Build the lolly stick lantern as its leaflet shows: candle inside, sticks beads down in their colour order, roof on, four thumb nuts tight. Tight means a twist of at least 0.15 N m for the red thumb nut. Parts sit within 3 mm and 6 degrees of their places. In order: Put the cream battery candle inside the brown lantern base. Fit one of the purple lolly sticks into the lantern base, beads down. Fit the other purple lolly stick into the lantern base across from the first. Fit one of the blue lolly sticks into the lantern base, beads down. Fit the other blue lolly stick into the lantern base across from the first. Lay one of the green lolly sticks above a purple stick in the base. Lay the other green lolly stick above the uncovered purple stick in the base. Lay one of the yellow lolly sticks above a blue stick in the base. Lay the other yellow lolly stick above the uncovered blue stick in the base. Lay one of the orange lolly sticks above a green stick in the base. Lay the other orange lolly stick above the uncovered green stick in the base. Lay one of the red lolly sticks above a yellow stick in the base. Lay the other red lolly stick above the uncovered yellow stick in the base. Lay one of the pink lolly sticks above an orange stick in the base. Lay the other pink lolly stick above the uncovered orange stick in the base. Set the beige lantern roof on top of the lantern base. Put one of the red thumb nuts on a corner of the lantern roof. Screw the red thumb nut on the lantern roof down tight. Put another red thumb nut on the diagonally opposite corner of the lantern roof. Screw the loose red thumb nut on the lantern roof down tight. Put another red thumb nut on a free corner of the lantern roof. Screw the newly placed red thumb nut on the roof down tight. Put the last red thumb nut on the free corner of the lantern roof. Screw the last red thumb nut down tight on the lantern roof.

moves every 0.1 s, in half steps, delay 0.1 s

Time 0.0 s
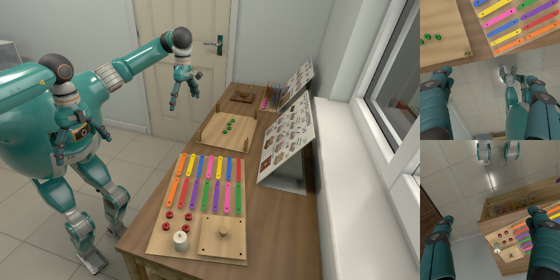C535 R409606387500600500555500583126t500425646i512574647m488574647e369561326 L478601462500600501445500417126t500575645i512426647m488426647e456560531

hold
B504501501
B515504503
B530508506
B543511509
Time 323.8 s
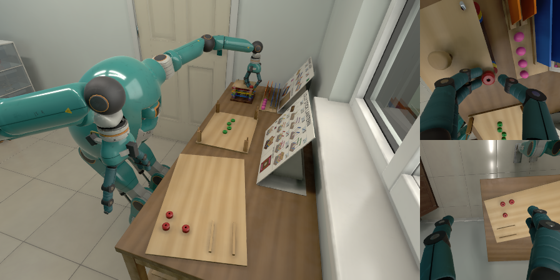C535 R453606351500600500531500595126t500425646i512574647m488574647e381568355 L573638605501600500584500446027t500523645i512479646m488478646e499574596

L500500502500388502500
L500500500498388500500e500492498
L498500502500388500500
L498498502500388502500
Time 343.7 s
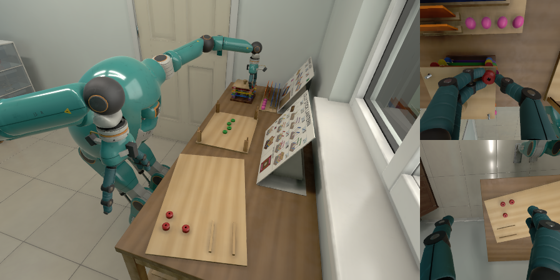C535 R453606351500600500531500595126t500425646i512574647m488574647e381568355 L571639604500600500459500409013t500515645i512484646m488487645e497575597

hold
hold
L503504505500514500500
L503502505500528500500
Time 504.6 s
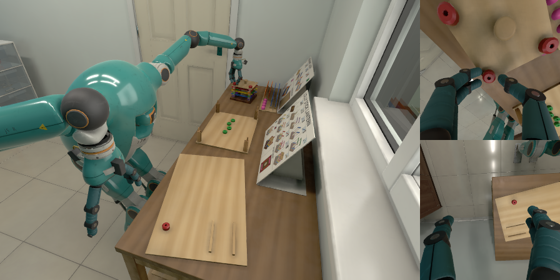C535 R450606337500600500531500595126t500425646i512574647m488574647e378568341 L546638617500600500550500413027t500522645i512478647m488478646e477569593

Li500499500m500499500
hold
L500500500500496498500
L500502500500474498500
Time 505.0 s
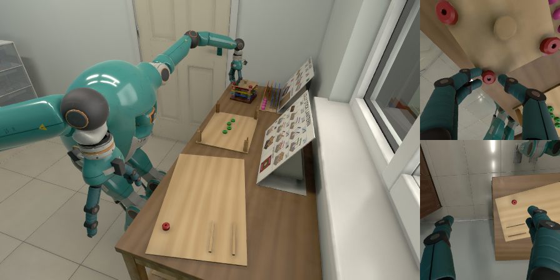C535 R450606337500600500531500595126t500425646i512574647m488574647e378568341 L546638617500600500550500414028t500523645i512478646m488478646e477569593

L500502500498448500500
L500502500498438502500
L500502500500440500500t500496500i500503500m500503500
L502500500500464500500i500509500m500504500
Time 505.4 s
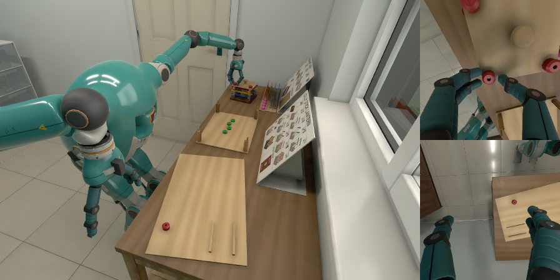C535 R450606337500600500531500595126t500425646i512574647m488574647e378568341 L546639617500600500579500438028t500523645i512478646m488478646e477569593

L500500500500488500500t500495500i500504500m500504500
Lt500495500i500504500m500504500
Lt500496500i500499500m500504500
Lt500501500m500504500
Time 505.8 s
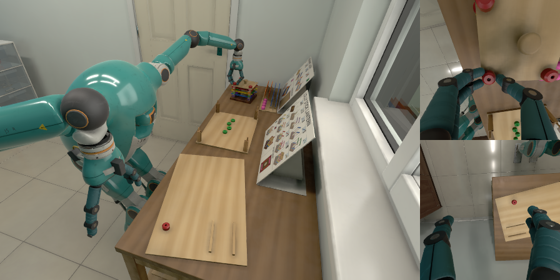C535 R450606337500600500531500595126t500425646i512574647m488574647e378568341 L546639617501600500585500447018t500518646i512483646m488482646e477568593

Lt500499500i500501500m500499500
Lt500491497i500508498m500506498
Lt500483493i500513496m500511496
Lt500485494i500511496m500510496
Lt500485493i500511496m500510496
Lt500485493i500511496m500511496
Lt500483492i500512495m500512495
L500500500t500482492i500514495m500513495
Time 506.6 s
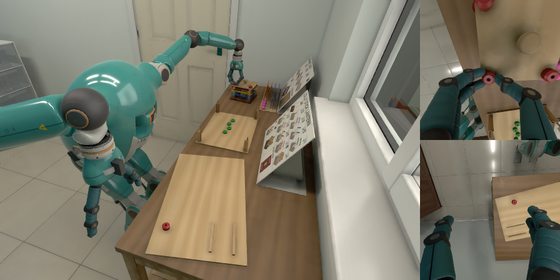C535 R450606337500600500531500595126t500425646i512574647m488574647e378568341 L547639617500600500585500447014t500516645i512484646m488484646e477568593

L500502500t500481491
L500506500500510500500m500514495
L500508500500522500500
L500508500500528500500
L500508500500528500500
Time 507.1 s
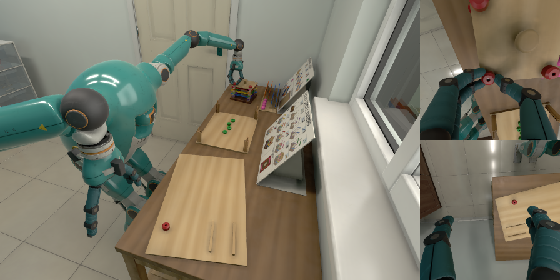C535 R450606337500600500531500595126t500425646i512574647m488574647e378568341 L547639617501600500580500440013t500515644i512484646m488485646e477569593

L500508500500528500500
L498506502500528500500
L500506502500528500500t500485494m500510496
L500506502500526500500
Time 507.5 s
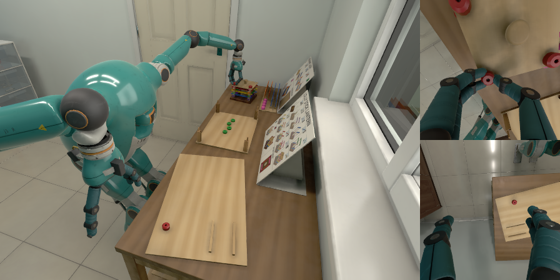C535 R450606337500600500531500595126t500425646i512574647m488574647e378568341 L546639617501600500566500425008t500512644i512486645m488487645e477568593

L500506502500518500500
Lt500486494i500511496m500507497
Lm500507498
hold
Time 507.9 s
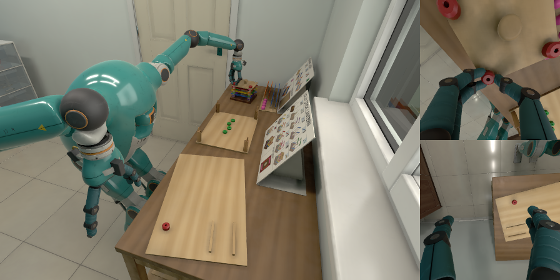C535 R450606337500600500531500595126t500425646i512574647m488574647e378568341 L546639617501600500557500417011t500514645i512485646m488488645e476568593

Lm500508497
L502508502500504500500i500513496
L502508502500514500500
L502508502500526500500
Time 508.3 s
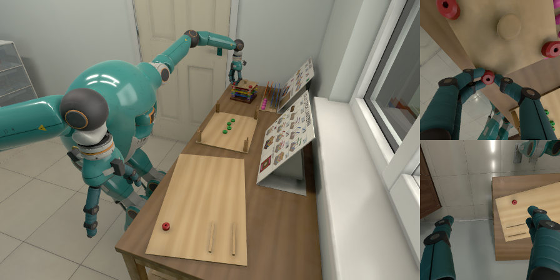C535 R450606337500600500531500595126t500425646i512574647m488574647e378568341 L546639617501600500555500416012t500514645i512483646m488486646e476568593

L501508504500532500500
L501508504500534500500
L503508505500534500500
L504508503500530500500t500484492m500506498
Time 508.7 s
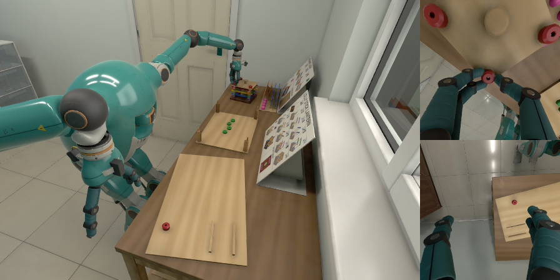C535 R450606337500600500531500595126t500425646i512574647m488574647e378568341 L546639617500600500538500408012t500515645i512482646m488488645e476568593

L504508501500520500500
Lt500484493m500503499
hold
hold
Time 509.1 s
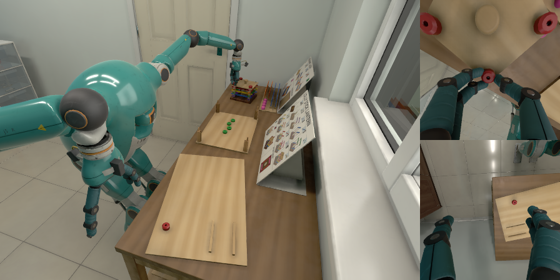C535 R450606337500600500531500595126t500425646i512574647m488574647e378568341 L545639617500600501525501403011t500514645i512482646m488490645e476568593

L502502500t500492497i500508498m500501499
L500500500t500501500i500501500m500501500
L500500500t500502500i500499500m500499500
Lt500503500i500498500m500497500
Lt500503500i500497500m500495500
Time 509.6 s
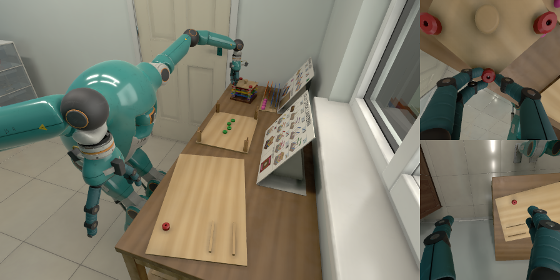C535 R450606337500600500531500595126t500425646i512574647m488574647e378568341 L545639617500600500524500403014t500516645i512480646m488489645e476567592

Lt500506500i500494500m500490500
Lt500506500i500494500m500488501
Li500495500m500488501
L500500500i500498500m500494501
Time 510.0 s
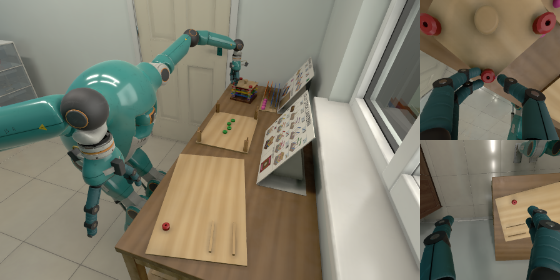C535 R450606337500600500531500595126t500425646i512574647m488574647e378568341 L546639617500600500524500403026t500521645i512476646m488481645e476567593

L504498503m500499501
L507496503500496500500i500501500
L506498503498464500500i500503500
L502500502500426500500
